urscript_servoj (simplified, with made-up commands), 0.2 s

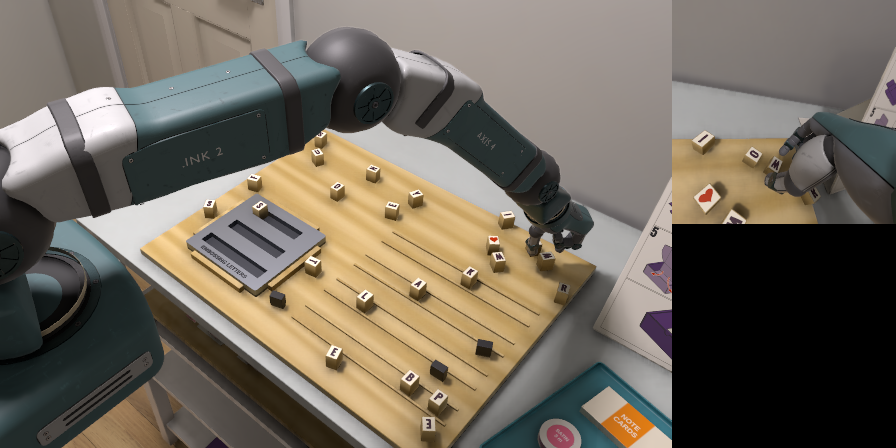R joints 19 80 55 11 23, 755 -213 863, 6 23 -97, 79 -61 -9, 18, tips 15 24 125, 15 70 125, 6 44 74. Torso joints 791. Base. Camera -41 -484 1627, 54 50 -68, 67 -74 -1
servoj([0.3341, 1.3949, 0.9653, 0.1904, 0.4024])
rq_move(206)
set_thumb([0.015, 0.024, 0.125])
set_index([0.015, 0.070, 0.125])
set_middle([0.006, 0.044, 0.074])
set_torso([0.791])
set_base([0.000, 0.000, 0.0000])

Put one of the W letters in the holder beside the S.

servoj([0.3373, 1.4099, 0.9436, 0.1972, 0.3999])
